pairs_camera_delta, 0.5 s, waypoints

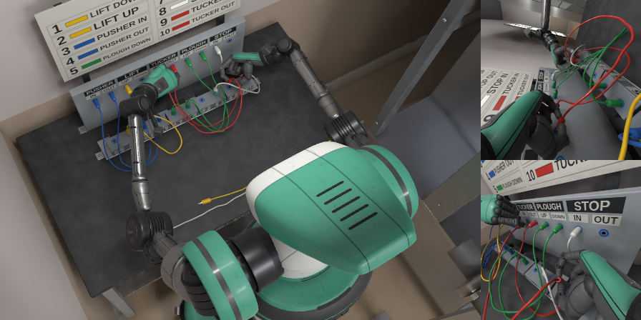R -36 -242 1650, -49 80 35, -76 -58 27, 0, tips 15 37 106, 27 55 108, 6 45 62, -10 44 55, -22 42 51. L -233 -240 1561, -27 -31 91, -86 50 -9, 2, tips 18 -34 107, 18 -57 108, 7 -45 62, -10 -44 56, -22 -42 51. Base. Camera 1492, 7 -40 -91

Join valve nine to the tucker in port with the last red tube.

R: position x=+5 y=+0 z=+1 rotation rx=-8.7 ry=+9.9 rz=-4.6 grip=+1 thumb thumb_x=+3 thumb_y=+12 thumb_z=-6 index index_x=-6 index_y=-12 index_z=-8 middle middle_x=+0 middle_y=+0 middle_z=+1 ring ring_x=+0 ring_y=+0 ring_z=+0 little little_x=+1 little_y=+0 little_z=+0 | L: position x=-4 y=-5 z=+2 rotation rx=+0.1 ry=-0.1 rz=+0.0 grip=-2 thumb thumb_x=+1 thumb_y=-11 thumb_z=-6 index index_x=+2 index_y=+10 index_z=-7 middle middle_x=+0 middle_y=+0 middle_z=+0 ring ring_x=+0 ring_y=+0 ring_z=-1 little little_x=+0 little_y=-1 little_z=-1
